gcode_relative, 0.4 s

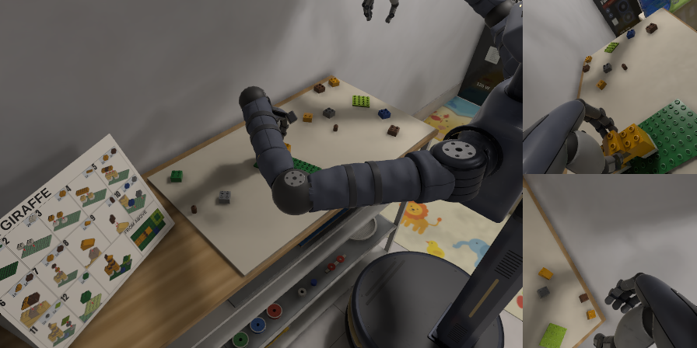R 567 -261 331, 0 0 -100, 91 42 0, 44, tips 15 17 124, 21 76 125, 4 76 125, -12 77 122, -28 79 109. L 562 222 107, 1 0 -100, -24 97 -1, 26, tips 15 -26 124, 23 -67 125, 6 -67 125, -10 -43 56, -22 -42 51. Camera -72 937 889, 50 -51 -70, -71 -70 0

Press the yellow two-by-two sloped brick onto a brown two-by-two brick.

T1 G91 G1 X-0.1 Y-0.1 Z0.0 A0.0 B0.0 C0.0 S43.7
T2 G91 G1 X-0.3 Y0.2 Z1.5 A0.2 B0.1 C0.1 S10.8
T2 M100 (thumb) -1.4 7.5 3.9
T2 M100 (index) 0.6 -3.1 1.0
T2 M100 (middle) 0.4 -4.3 2.2
